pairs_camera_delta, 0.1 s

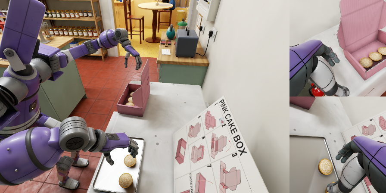R -86 221 532, 11 85 51, 83 -36 43, 62, tips 15 8 124, 21 84 125, 4 85 125, -13 85 121. L -88 -197 959, -13 93 35, -92 -25 30, 64, tips 15 -7 125, 21 -86 125, 4 -86 125, -13 -86 122. Base. Camera 593, 0 -78 -63

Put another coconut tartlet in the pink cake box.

R: position x=+12 y=+47 z=-19 rotation rx=-2.1 ry=-1.3 rz=-2.4 grip=-1 index index_x=+0 index_y=-1 index_z=+0 middle middle_x=+0 middle_y=+0 middle_z=+0 ring ring_x=+0 ring_y=+0 ring_z=+0 | L: position x=+0 y=+0 z=+0 thumb thumb_x=+0 thumb_y=+0 thumb_z=+0 index index_x=+0 index_y=+0 index_z=+0 middle middle_x=+0 middle_y=+1 middle_z=+0 ring ring_x=+0 ring_y=+0 ring_z=+0
